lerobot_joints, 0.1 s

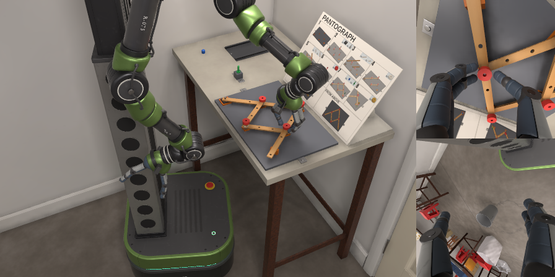R joints -14 -29 63 11 -105 14, -81 -239 718, -52 -11 -85, 85 -6 -52, 126, tips 0 -75 146, 12 74 147, -12 74 147. L joints -46 36 31 0 -107 1, 419 -126 852, 0 0 -100, -71 71 0, 28, tips 0 23 145, 12 -22 147, -12 -22 146. Torso joints 779. Base. Camera 127 -1245 1869, 1 73 -69, 100 -6 -4
{"right_j1.pos": -14.0, "right_j2.pos": -28.6, "right_j3.pos": 62.9, "right_j4.pos": 11.0, "right_j5.pos": -105.4, "right_j6.pos": 14.1, "right_grip.pos": 100, "right_thumb_x.pos": 0.0, "right_thumb_y.pos": -74.9, "right_thumb_z.pos": 145.6, "right_index_x.pos": 11.5, "right_index_y.pos": 73.6, "right_index_z.pos": 146.7, "right_middle_x.pos": -11.5, "right_middle_y.pos": 73.6, "right_middle_z.pos": 146.7, "left_j1.pos": -45.6, "left_j2.pos": 36.4, "left_j3.pos": 31.1, "left_j4.pos": 0.4, "left_j5.pos": -107.4, "left_j6.pos": 0.6, "left_grip.pos": 22, "left_thumb_x.pos": 0.0, "left_thumb_y.pos": 22.8, "left_thumb_z.pos": 144.7, "left_index_x.pos": 11.5, "left_index_y.pos": -22.2, "left_index_z.pos": 146.5, "left_middle_x.pos": -11.5, "left_middle_y.pos": -21.7, "left_middle_z.pos": 146.2, "t1.pos": 778.9, "forward.pos": 0.0, "left.pos": 0.0, "turn_left.pos": 0.0}

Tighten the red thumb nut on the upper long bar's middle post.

{"right_j1.pos": -14.0, "right_j2.pos": -28.6, "right_j3.pos": 62.9, "right_j4.pos": 11.0, "right_j5.pos": -105.4, "right_j6.pos": 14.2, "right_grip.pos": 100, "right_thumb_x.pos": 0.0, "right_thumb_y.pos": -74.8, "right_thumb_z.pos": 145.6, "right_index_x.pos": 11.5, "right_index_y.pos": 73.6, "right_index_z.pos": 146.8, "right_middle_x.pos": -11.5, "right_middle_y.pos": 73.6, "right_middle_z.pos": 146.8, "left_j1.pos": -45.6, "left_j2.pos": 36.4, "left_j3.pos": 31.1, "left_j4.pos": 0.4, "left_j5.pos": -107.4, "left_j6.pos": 0.6, "left_grip.pos": 22, "left_thumb_x.pos": 0.0, "left_thumb_y.pos": 21.0, "left_thumb_z.pos": 145.5, "left_index_x.pos": 11.5, "left_index_y.pos": -20.6, "left_index_z.pos": 146.5, "left_middle_x.pos": -11.5, "left_middle_y.pos": -20.9, "left_middle_z.pos": 146.1, "t1.pos": 779.0, "forward.pos": -0.1, "left.pos": 0.1, "turn_left.pos": 0.0}
